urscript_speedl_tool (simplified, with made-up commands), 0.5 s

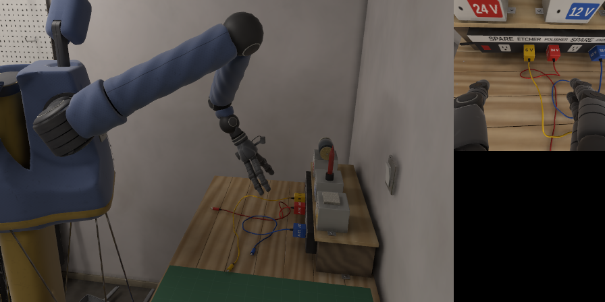R 161 638 1448, 56 81 -15, -25 -1 -97, 152, tips 0 -91 177, 15 89 179, -15 89 179. Base. Camera 764, 0 34 94, 100 -1 0

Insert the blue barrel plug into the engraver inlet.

speedl(in_tool([-0.003, 0.053, 0.007, 0.02, -0.12, -0.33]), a=5)
rq_move(36)
set_thumb([0.000, 0.029, -0.002])
set_index([0.000, -0.033, -0.002])
set_middle([0.000, -0.033, -0.002])
set_base([0.000, 0.000, 0.000])
